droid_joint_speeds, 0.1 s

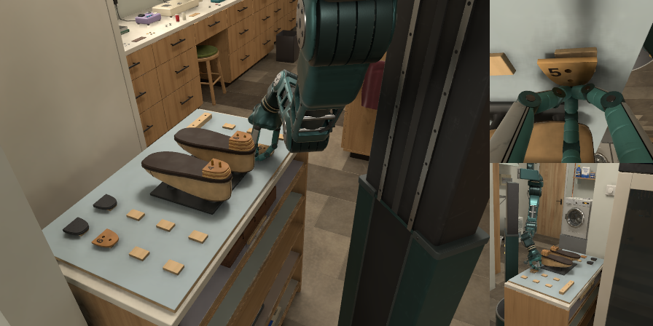R joints 106 31 65 30 -73 158, 29 -482 29, 30 17 -94, -18 98 12, 0, tips 0 -8 152, 7 4 152, -7 4 152. Torso joints 782. Base. Camera 351 427 664, -24 -79 -57, -94 33 -5

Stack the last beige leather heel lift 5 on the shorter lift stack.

[0.01, 0.04, -0.08, 0.01, 0.02, -0.03, 0.97, 0.000, 0.084, -0.051, -0.091, -0.055, -0.075, 0.097, -0.059, -0.078, 0.000, 0.000, 0.000, 0.00]
